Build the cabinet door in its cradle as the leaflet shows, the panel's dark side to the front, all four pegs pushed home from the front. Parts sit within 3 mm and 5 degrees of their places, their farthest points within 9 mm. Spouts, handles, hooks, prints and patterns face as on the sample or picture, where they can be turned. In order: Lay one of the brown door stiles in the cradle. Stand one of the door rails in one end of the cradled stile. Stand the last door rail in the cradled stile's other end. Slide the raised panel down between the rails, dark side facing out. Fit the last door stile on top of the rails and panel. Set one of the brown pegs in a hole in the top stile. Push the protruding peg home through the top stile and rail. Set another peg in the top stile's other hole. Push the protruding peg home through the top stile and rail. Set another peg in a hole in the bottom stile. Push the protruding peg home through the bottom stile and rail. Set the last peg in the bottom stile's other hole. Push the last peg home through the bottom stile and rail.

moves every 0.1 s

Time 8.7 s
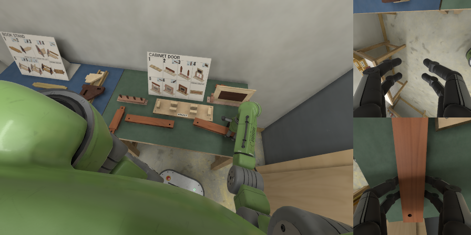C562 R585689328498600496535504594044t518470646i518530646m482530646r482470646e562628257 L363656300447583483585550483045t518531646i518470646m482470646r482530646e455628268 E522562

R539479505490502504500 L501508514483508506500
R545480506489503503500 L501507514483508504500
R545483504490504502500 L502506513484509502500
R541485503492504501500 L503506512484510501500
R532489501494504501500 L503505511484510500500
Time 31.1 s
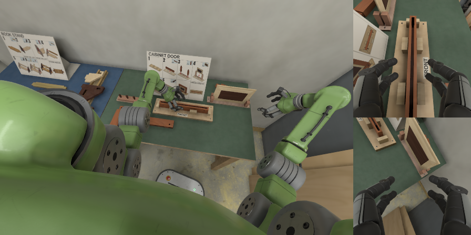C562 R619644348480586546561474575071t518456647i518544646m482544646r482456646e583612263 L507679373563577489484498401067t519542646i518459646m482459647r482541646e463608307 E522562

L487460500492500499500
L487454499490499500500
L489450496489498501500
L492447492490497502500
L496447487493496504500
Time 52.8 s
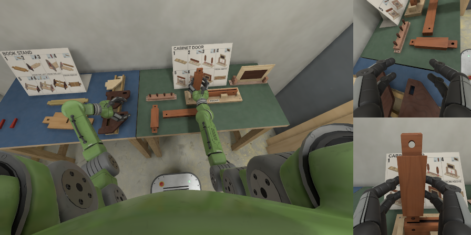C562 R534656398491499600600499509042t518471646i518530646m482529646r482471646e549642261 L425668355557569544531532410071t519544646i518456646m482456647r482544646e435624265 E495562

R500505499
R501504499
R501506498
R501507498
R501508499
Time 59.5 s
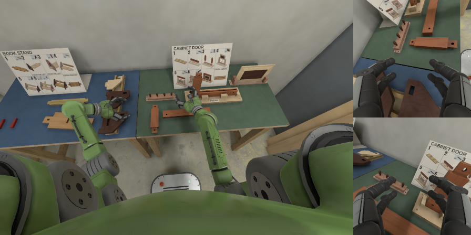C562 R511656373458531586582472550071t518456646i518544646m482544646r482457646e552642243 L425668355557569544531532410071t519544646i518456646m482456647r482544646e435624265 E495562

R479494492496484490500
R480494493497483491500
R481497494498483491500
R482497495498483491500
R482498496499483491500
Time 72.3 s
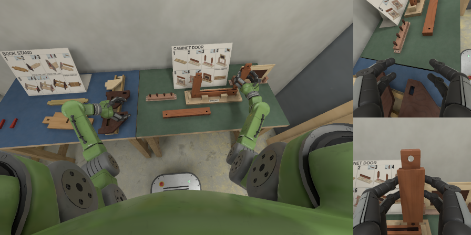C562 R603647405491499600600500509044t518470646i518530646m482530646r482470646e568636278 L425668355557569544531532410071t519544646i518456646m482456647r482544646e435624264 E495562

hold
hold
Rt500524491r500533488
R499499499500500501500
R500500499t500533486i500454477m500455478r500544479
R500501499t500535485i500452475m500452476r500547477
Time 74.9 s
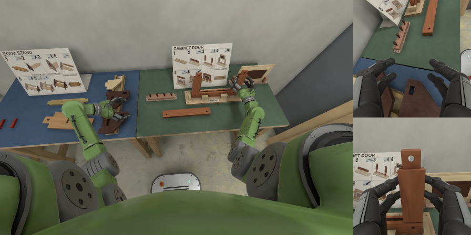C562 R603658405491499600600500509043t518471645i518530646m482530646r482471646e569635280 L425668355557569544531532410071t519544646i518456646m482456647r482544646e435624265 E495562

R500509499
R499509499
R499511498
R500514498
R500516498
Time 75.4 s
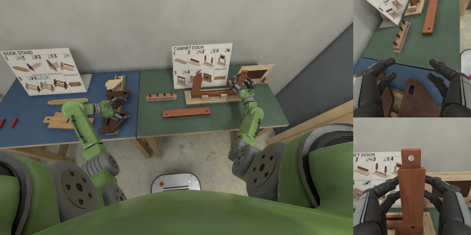C562 R603659406491498600600500509043t518471645i518530646m482530646r482471646e571635283 L425668355557569545531532411071t519544646i518456646m482456647r482544646e436624266 E495562

R500518498t500534485r500547475
R499520497
R499521497
R499522497
hold
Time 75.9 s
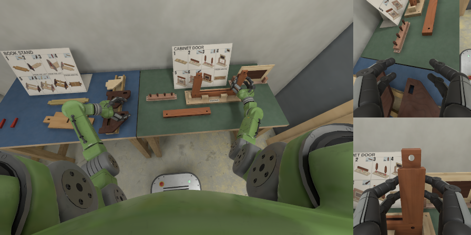C562 R604659407491497600600499509043t519471645i518530646m482530646r482471645e572634284 L426668356557569545531533411071t519544646i518456646m482456647r482544646e436624267 E495562

hold
R499518497
R500515497
R500511497
R499508497
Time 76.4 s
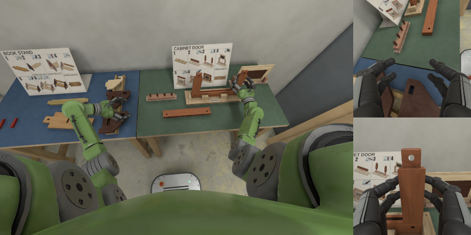C562 R603659406491499600600500509043t519471645i518530646m482530646r482471645e571635282 L426668355557569545531532411071t519544646i518456646m482456647r482544646e436624266 E495562

R499505497
R500502497499499501500
hold
hold
R499502497
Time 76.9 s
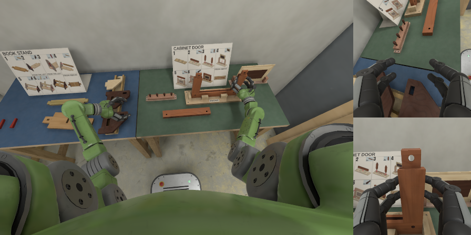C562 R603659405490499600600500510043t519471645i518530646m482530646r482471645e570635280 L425668355557569544531532410071t519544646i518456646m482456647r482544646e435624265 E495562

hold
hold
R500499499500500500500
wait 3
Rt500529489i500456480m500457481r500541481
Rt500513497i500480495m500480495r500519495
Rt500499500i500500501m500500501r500500501
Rt500499500i500501500m500501500r500499500
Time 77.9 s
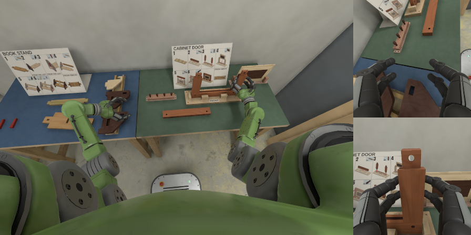C562 R603659404490499600600500510045t519470646i518531647m482531647r482470646e569635280 L425668355557569544531532410071t519544646i518456646m482456647r482544646e435624264 E495562

Rt500499500i500501500m500501500r500499500
Rt500499499i500501499m500501499r500499499
Rt500496500i500504500m500504500r500497500
Rt500491500i500508499m500508499r500492500
Rt500493501i500507500m500507500r500492500
Ri500504500m500504500r500495500
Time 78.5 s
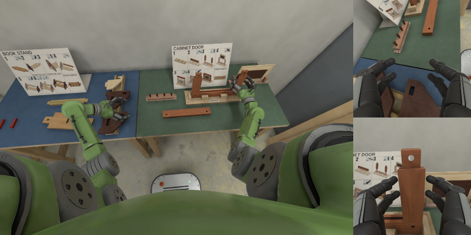C562 R603659404490499600600500510059t519462646i518538647m482538646r482464646e569635280 L425668355557569544531532410071t519544646i518456646m482456647r482544646e435624264 E495562

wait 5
R499499499
hold
hold
hold
R500500492t500505500i500496500m500496500r500504500
R500501485499500500500t500510500i500490500m500490500r500510500
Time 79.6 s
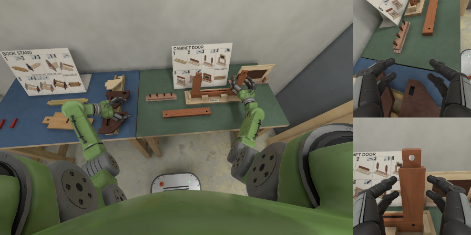C562 R602659402490500600600500510060t519462646i518538647m482538646r482462646e569636279 L425668355557569544531532410071t519544646i518456646m482456647r482544646e435624264 E495562

R501501479498499500500t500512500i500488500m500488500r500512500
R501500476498498499500t500504499i500493499m500493499r500506499
R501504472496496498500t500516496i500477494m500477494r500523494
R502507468494494496500t500502500i500497500m500497500r500502500
R502511466492493495500t500509498i500487497m500488497r500512497
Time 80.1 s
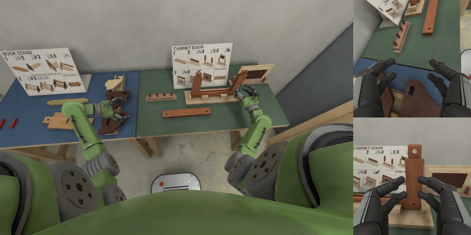C562 R603662388484508598599497516027t519477645i518520645m482520645r482479644e566639270 L425668355557569544531532410071t519544646i518456646m482456647r482544646e435624265 E495562

R501515466490492495500t500495502i500508503m500508503r500492503
R501515469489491495500
R500514473490491495500
R500510480493493496500
R500507485495496497500
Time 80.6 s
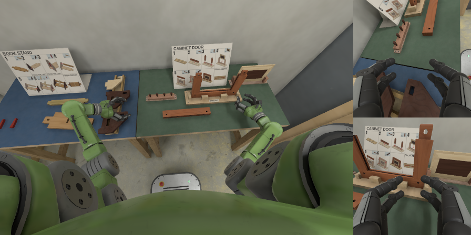C562 R603670375472526593595493530037t519473646i518527647m482526647r482474646e565640265 L425668355557569544531532410071t519544646i518456646m482456647r482544646e435624265 E495562

R500504491496498498500
R500502495498498499500
hold
hold
R500499499
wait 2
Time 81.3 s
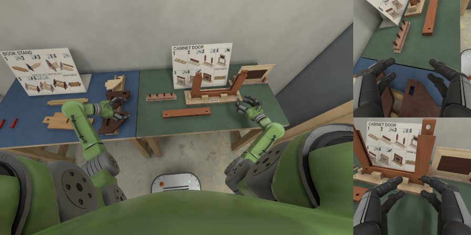C562 R603671373471529591594492532037t519473646i518527647m482527647r482473646e565640264 L425668355557569544531532410071t519544646i518456646m482456647r482544646e435624265 E495562

B501496501
B502489503
B503480505
B505473507
B506465509
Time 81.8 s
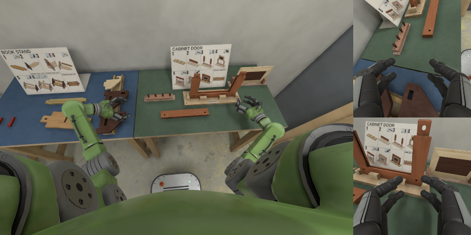C562 R604670373471529591594492532037t519473646i518527647m482527647r482473646e567640265 L426668355557569544531532410071t519544646i518456646m482456647r482544646e437624265 E495562

B507458511
B508452513
B510448515
B511443516
B511440516
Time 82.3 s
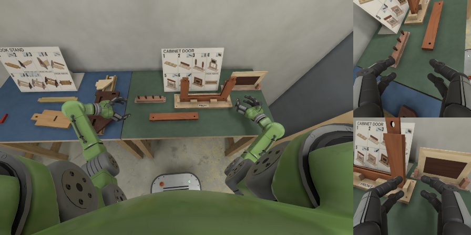C562 R603671373471528591594492532037t519473646i518527647m482527647r482473646e569640266 L425668355557569544531532410071t519544646i518456646m482456647r482544646e438624266 E495562

B511437517
B512436518
B512434518
B512435517
B512436517
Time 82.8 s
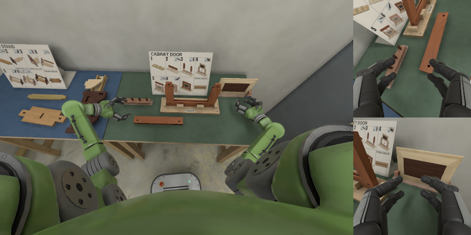C562 R603671373471528591594492532037t519473646i518527647m482527647r482473646e565640264 L425668355557569544531532410071t519544646i518456646m482456647r482544646e435624265 E495562

B512439517
B511442516
B509447514
B508453513
B507459511
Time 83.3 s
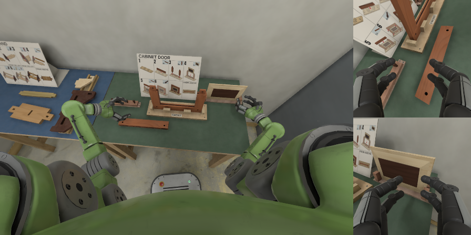C562 R603671372471529591594493532037t519473646i518527647m482527647r482473646e564640264 L425668355557569544531532410071t519544646i518456646m482456647r482544646e434624264 E495562

B506465509
B505472507
B504479506
B502487504
hold
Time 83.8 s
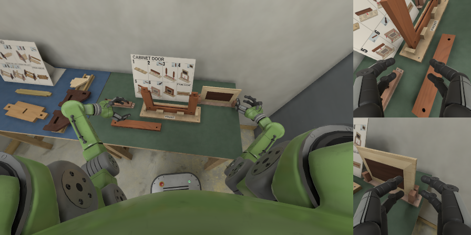C562 R603671373471528591594492532037t519473646i518527647m482527647r482473646e564640264 L425668355557569544531532410071t519544646i518456646m482456647r482544646e434624264 E495562

hold
hold
hold
hold
hold
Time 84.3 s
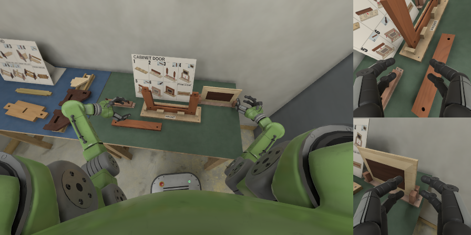C562 R604671373471528591594492532037t519473646i518527647m482527647r482473646e566640265 L426668355557569544531532410071t519544646i518456646m482456647r482544646e436624265 E495562

hold
hold
hold
hold
R500496498498497498500
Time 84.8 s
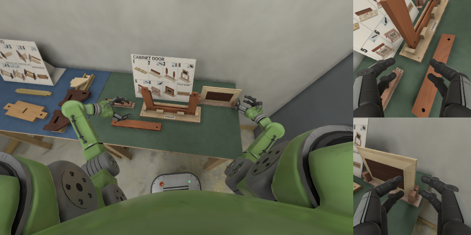C562 R603671373471528591594492532037t519473646i518527647m482527647r482473646e565640264 L425668355557569544531532410071t519544646i518456646m482456647r482544646e435624265 E495562

R500493497496494496500
R501489497495492494500
R500488496494491494500
R499485495492489492500
R496483496491487491500
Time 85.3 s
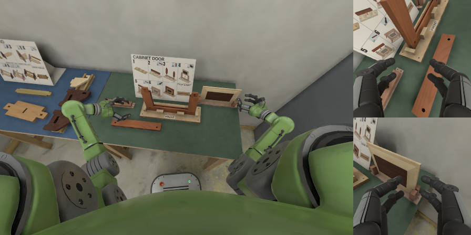C562 R603666371462541583587487547037t519473646i518527647m482527647r482473646e569638268 L425668355557569544531532410071t519544646i518456646m482456647r482544646e435624265 E495562

R493481497491487490500
R490481498491487490500
R487480501490487490500
R484480503490487490500
R480481506491487490500
